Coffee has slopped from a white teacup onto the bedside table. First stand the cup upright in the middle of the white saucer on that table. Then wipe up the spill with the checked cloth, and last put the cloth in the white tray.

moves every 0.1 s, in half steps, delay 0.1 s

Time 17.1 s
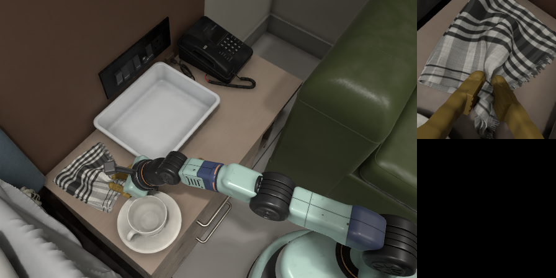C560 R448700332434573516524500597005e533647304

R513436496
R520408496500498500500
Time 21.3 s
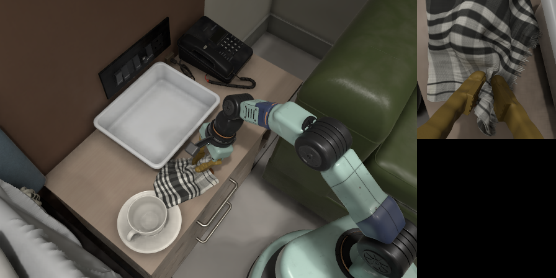C560 R500701345465593484459500591005e551624319

R544502537
R546504520
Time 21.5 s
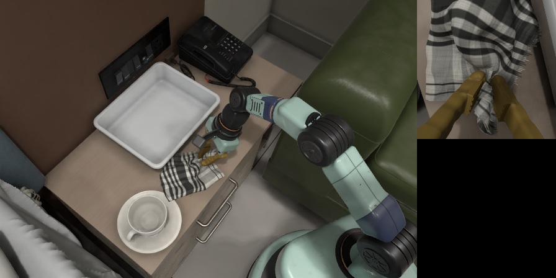C560 R504701350465592484459500591005e553626322

R532502488
R511502461
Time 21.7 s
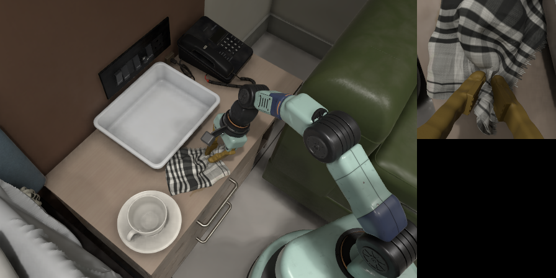C560 R508701351465592485459500591005e555624323

R488502447
R471502444
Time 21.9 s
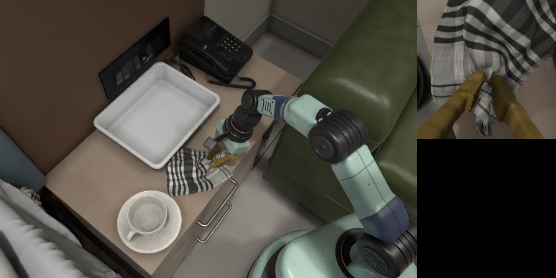C560 R509701346465593485460499592005e556621321

R463502444
R459502447
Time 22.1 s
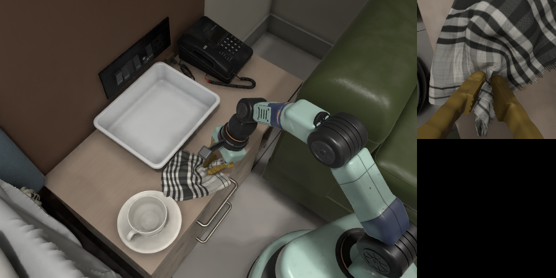C560 R506701341466593486460499591005e555619318

R455502455
R457502467498500501500
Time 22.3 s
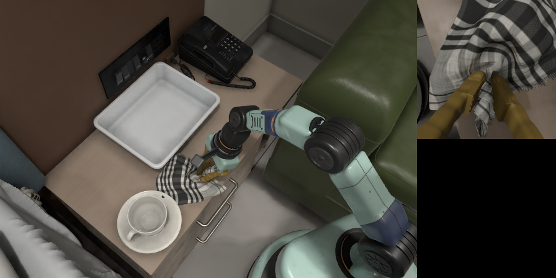C560 R502701336466593485459500591005e553618315

R473502500498502501500
R495502533499504502500
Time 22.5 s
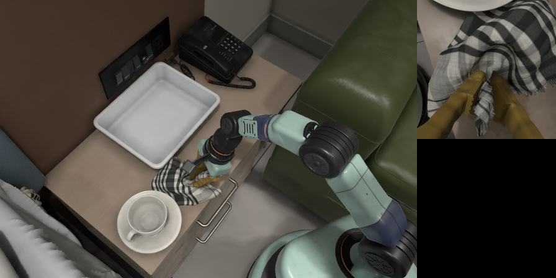C560 R498701333466593485460500591005e550619314

R517502549499506502500
R532500551501506502500
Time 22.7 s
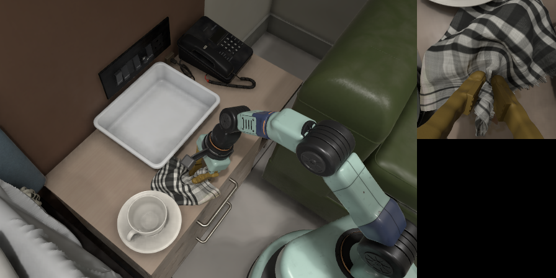C560 R498701338465592485461500592005e550621315

R538500551500506500500
R539502553500506500500
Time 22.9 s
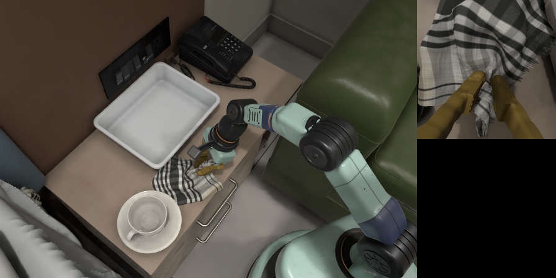C560 R502701343464592486463500593005e552621318

R539502553500506500500
R540502551502506499500
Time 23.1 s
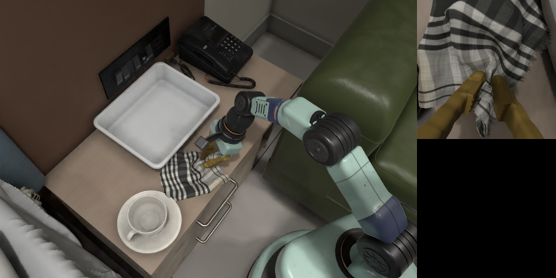C560 R506701349463592486465501594005e554622321

R540502551502508499500
R538500551500508500500
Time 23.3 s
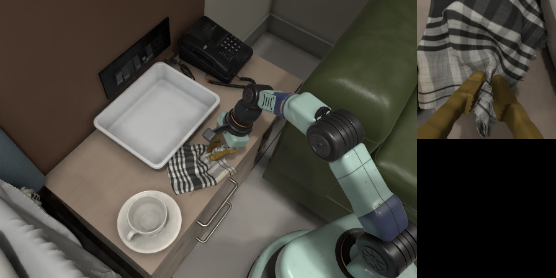C560 R510701354463592487467500595005e557624323

R538500551500506500500
R538502551501506502500
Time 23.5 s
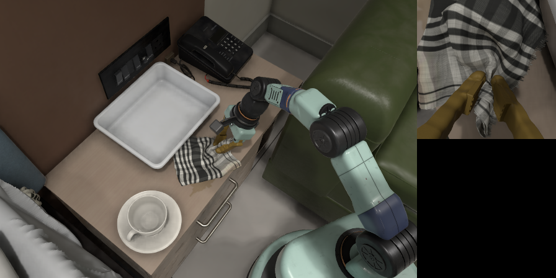C560 R514701359462592488470501595005e559625326

R540502551501506502500
R538502549500508500500
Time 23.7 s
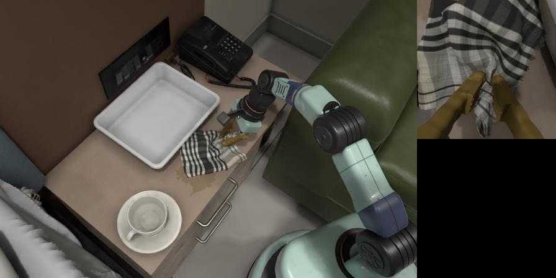C560 R518701365461591488472500596005e561627328

R531502541
R524500530502504499500
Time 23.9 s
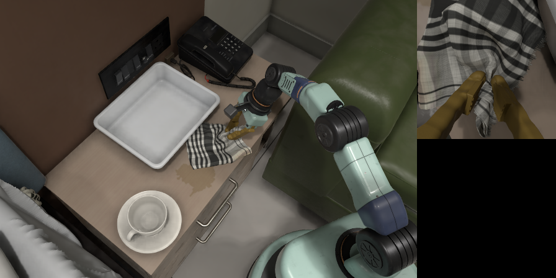C560 R522701370461591489475501597005e563631331

R513500517
hold
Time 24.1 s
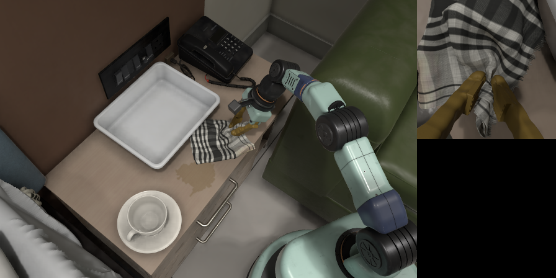C560 R524701372461591490475500597005e565633332

hold
hold
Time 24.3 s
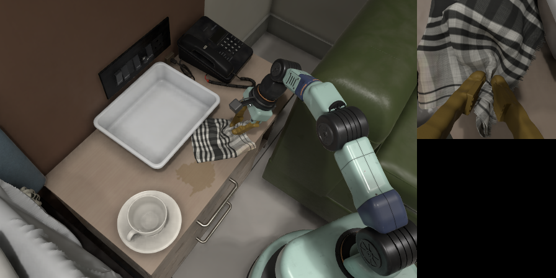C560 R524701372461591490476500597005e565633333

R498486499500504500500
R493468498499506502500
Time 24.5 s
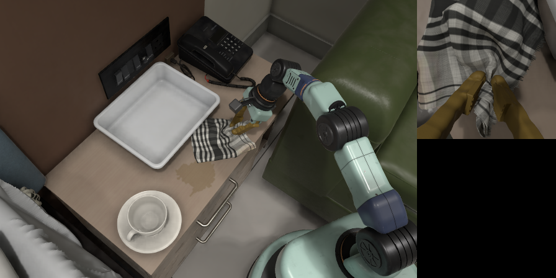C560 R524701372461591490476500597005e565633333

R490438495499512504500
R487414491499516504500
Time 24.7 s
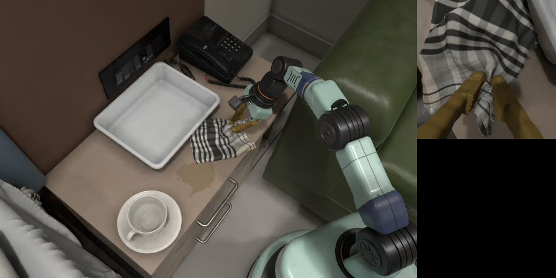C560 R523696372460591491479500598005e565631332

R484398490500518506500
R484394488498520507500
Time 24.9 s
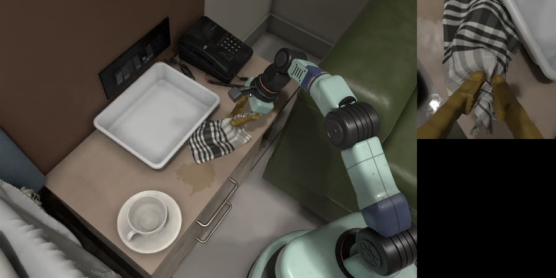C560 R522686371458590494485499599005e566625329

R482392489498520507500
R478392490498520509500
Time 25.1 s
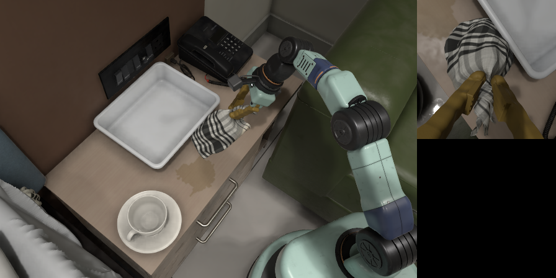C560 R520675370455589497493500600005e566620326

R466404498500524513500
R451418504499528519500
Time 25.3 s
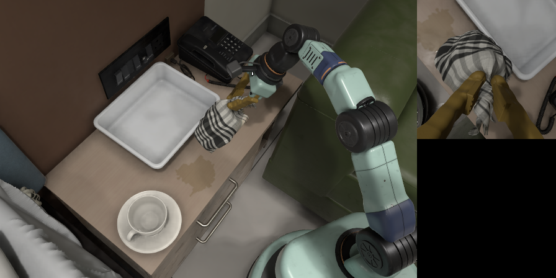C560 R518664369452588501500499600005e567616323

R435442513501528525500
R427464520504528526500
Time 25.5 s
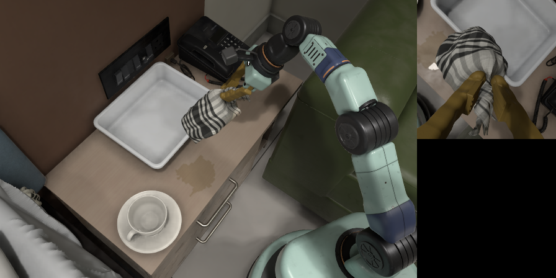C560 R512656370447584506511500599005e566615322

R418490525506526525500
R412510526507526525500
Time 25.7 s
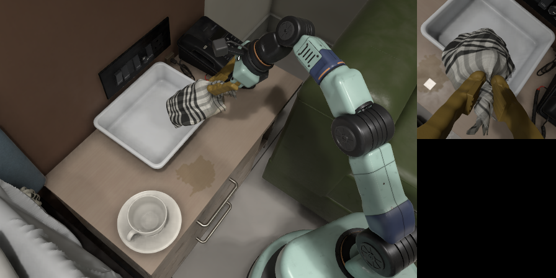C560 R504653372440579512520500598005e564615321

R412532526507524523500
R420544526506520521500
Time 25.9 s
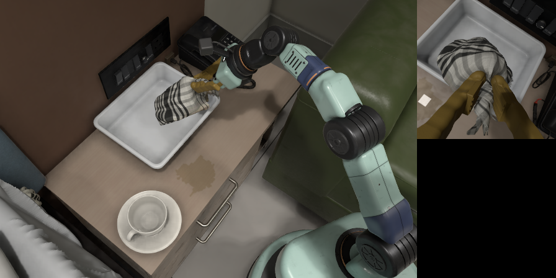C560 R495655374436574519529500596005e561616320

R441542520506514515500
R462528513505510509500
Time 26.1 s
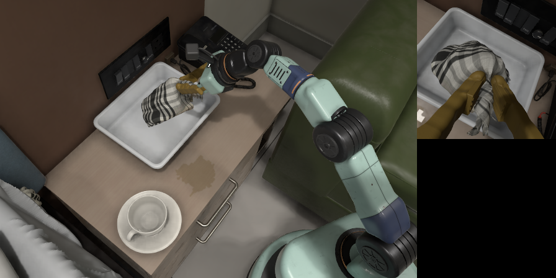C560 R487660377432569525535501594005e558619321

R481514506
hold
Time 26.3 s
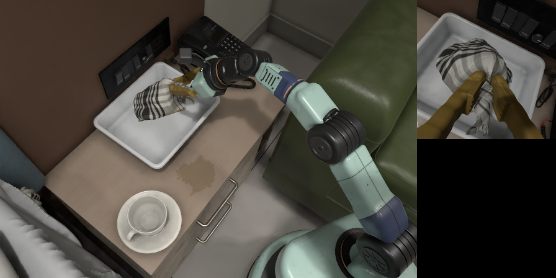C560 R484662378431567528537500593005e556621321

hold
hold
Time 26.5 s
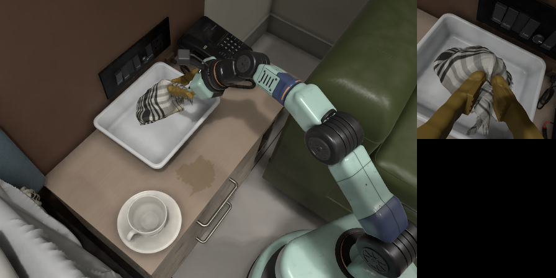C560 R483663378431567528538500593005e555622321

hold
hold
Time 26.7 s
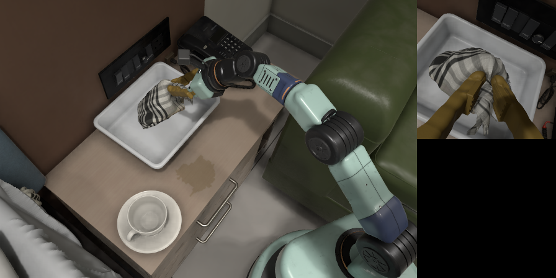C560 R483663378431567528538500593005e555622321

hold
R501516502499500498500
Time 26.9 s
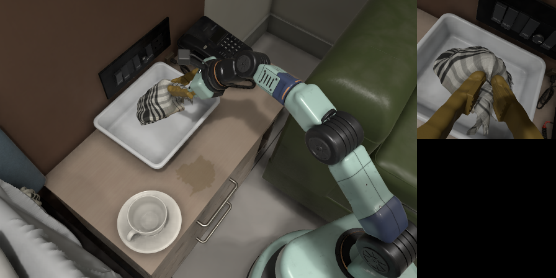C560 R483663378431567528538500593005e555622321

R499536502499500496500
R498564501496502493500
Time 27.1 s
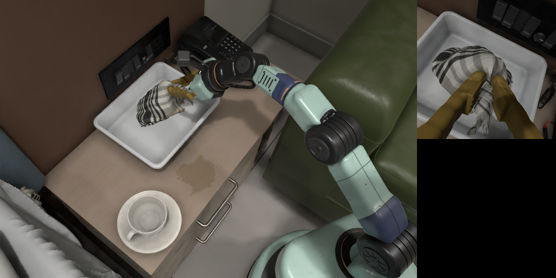C560 R483665378432568528537500593005e555622321

R498586501495502491500
R498590501497500490500
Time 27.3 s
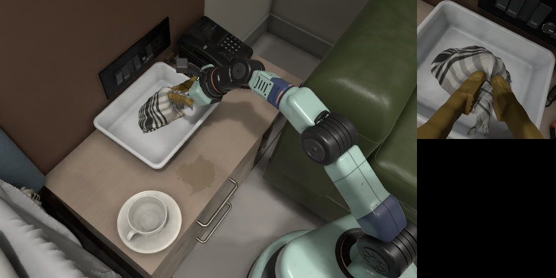C560 R483672378434570527538500593005e554625322

R500582500497500490500
R504570499497500490500
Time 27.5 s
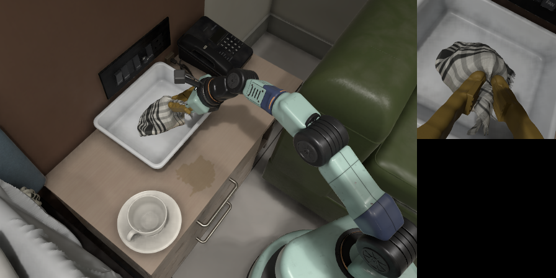C560 R483682378436572526537500593005e552629323

R506560498495500491500
R504548499495500491500
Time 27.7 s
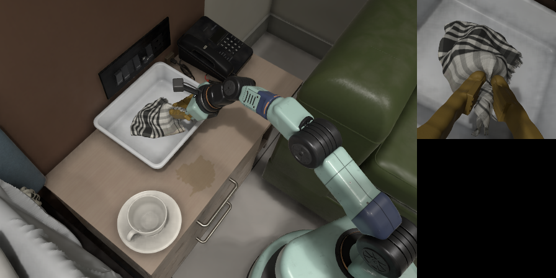C560 R483689378439575525537500593004e551633324

R504538499498500492500
R504522499
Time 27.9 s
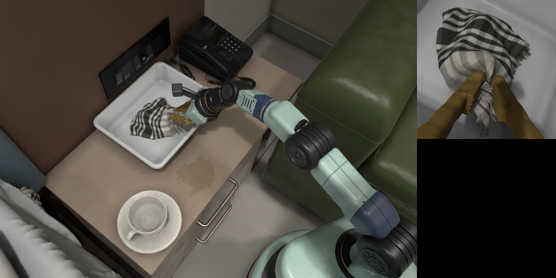C560 R484694378441577524537500593004e550637325

hold
hold
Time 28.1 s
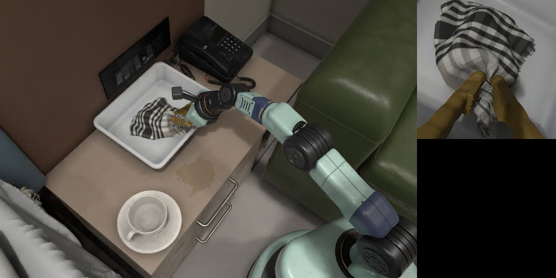C560 R484696378442578524537500593004e550638325

hold
hold
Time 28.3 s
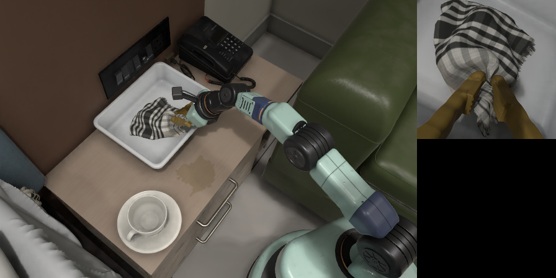C560 R484696378442578524537500593004e550638325

hold
R500500500500502500540
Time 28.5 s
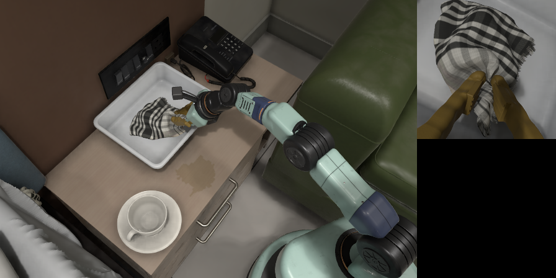C560 R484696378442578524537500593004e550638325

R500500500500502500540
R498500501500500500540
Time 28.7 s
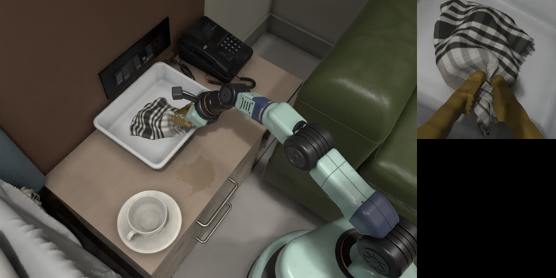C560 R484696378442578524538500593004e550638325

R500500500500500500540
R500500500501500502535
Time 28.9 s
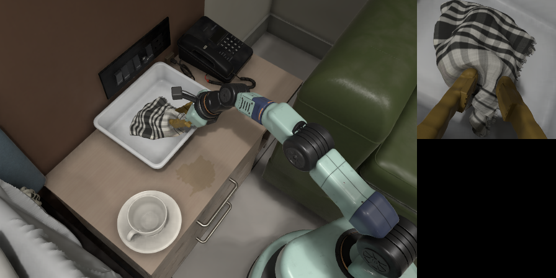C560 R484696378442578524538500593034e550638325

R500496500
R500488500
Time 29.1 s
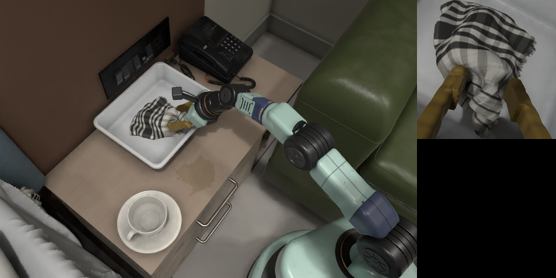C560 R484696378441577524538500593049e550638325

R502474499
R504448499501500502500
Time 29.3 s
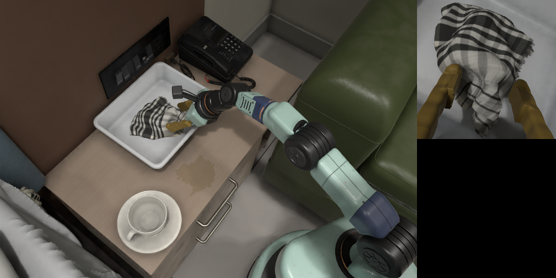C560 R484694378441577524538500593057e550637325

R508426498501500504540
R517414493501500502540
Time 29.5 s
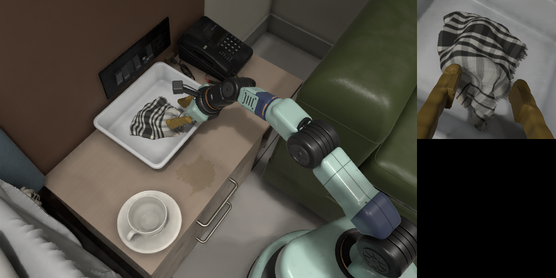C560 R484688378440576524538500593061e551634325

R528414488499500496529
R540424482495500489500
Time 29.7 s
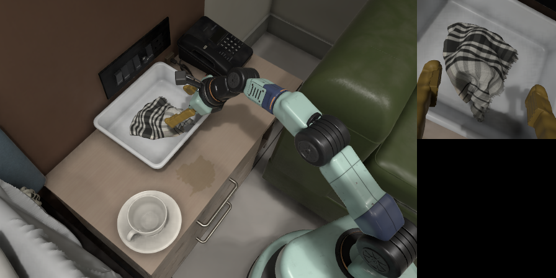C560 R486679377440576525538500593097e553628323

R548438479494500485500
R541456484494500487500
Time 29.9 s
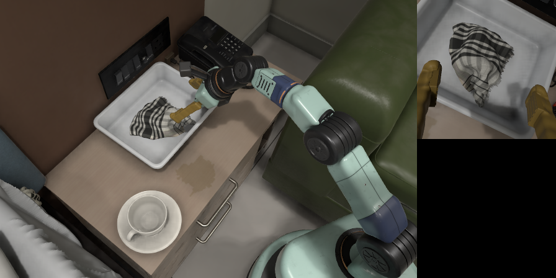C560 R491671375444579523538500593097e555623321

R526474490495500491500
R513490496
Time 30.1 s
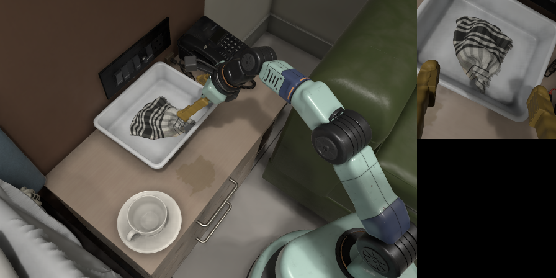C560 R495667373447582522538500592100e557619320

R504498499499500496500
hold
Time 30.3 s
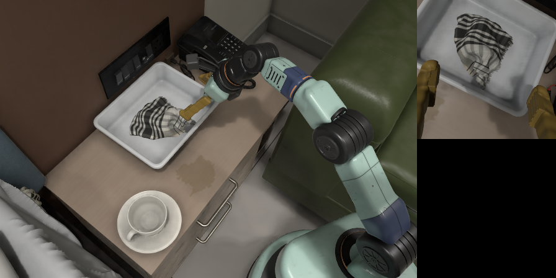C560 R496666373448583521538500592100e557618319

hold
hold
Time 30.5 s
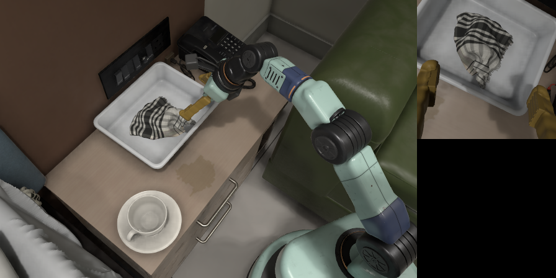C560 R496666373449583521538500592100e557619320

hold
hold
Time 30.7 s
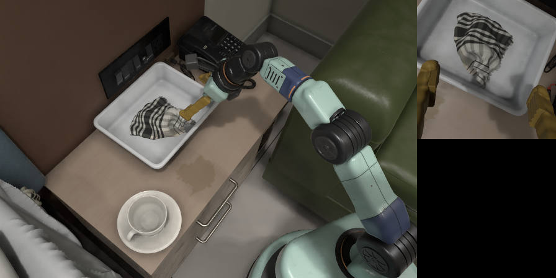C560 R496666373449583521538500592100e557619320

hold
hold
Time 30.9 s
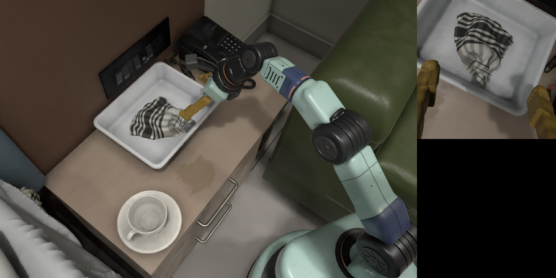C560 R496666373449583521538500592100e557619320

hold
hold
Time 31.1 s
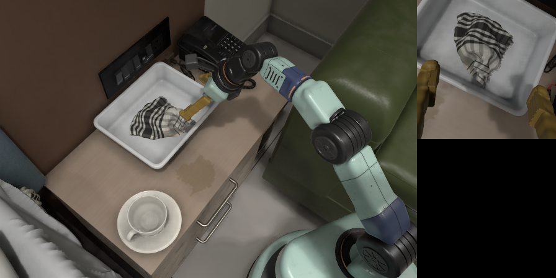C560 R496666373449583521538500592100e557619320

hold
hold
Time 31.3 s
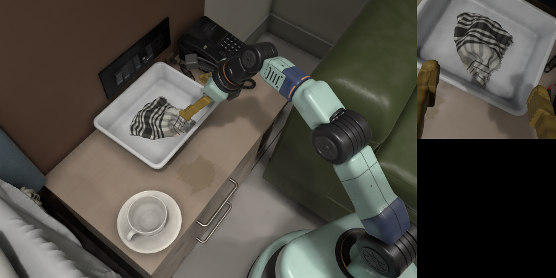C560 R496666373449583521538500592100e557619320

hold
hold
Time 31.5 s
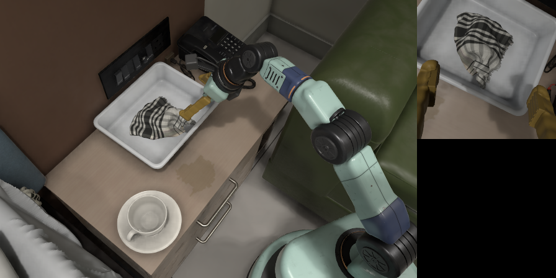C560 R496666373449583521538500592100e557619320

hold
hold
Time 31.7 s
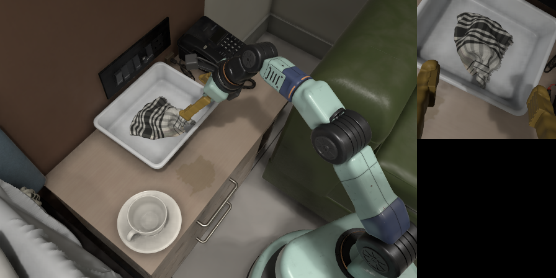C560 R496666373449583521538500592100e557619320

hold
hold
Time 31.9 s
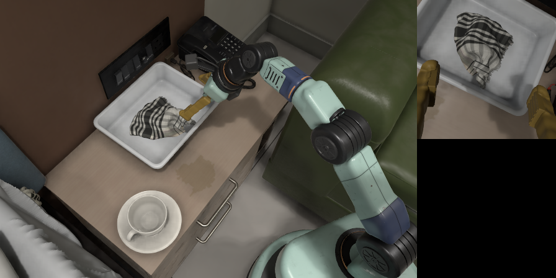C560 R496666373449583521538500592100e557619320

done
